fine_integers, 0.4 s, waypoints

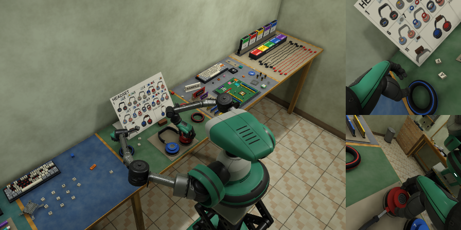R 472 -113 50, 0 -1 -100, -86 -50 0, 53, tips 15 11 124, 24 78 126, 6 80 125, -10 40 66, -21 39 59. L 698 230 62, 0 0 -100, -96 26 0, 30, tips 15 -25 124, 23 -69 125, 7 -69 126, -10 -40 66, -21 -39 60. Base. Camera -373 787 1426, 53 -49 -70, -68 -73 0
47240,-11333,4955,27202,-15623,78,5318,1517,1101,12435,2361,7830,12564,621,8008,12523,-983,3983,6569,-2117,3904,5917,69823,23016,6155,19067,-24953,51,2973,1520,-2460,12430,2348,-6923,12529,664,-6942,12561,-973,-4025,6609,-2129,-3910,5953,0,0,0

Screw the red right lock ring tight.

47012,-11244,4752,21073,-23319,108,3618,1609,2523,12322,2296,6998,12425,621,7355,12413,-980,3981,6133,-1991,3910,5427,69829,23006,6148,19066,-24953,50,2937,1531,-2479,12429,2425,-6882,12528,661,-6873,12514,-1057,-4027,6605,-2105,-3912,5965,-6,-5,0
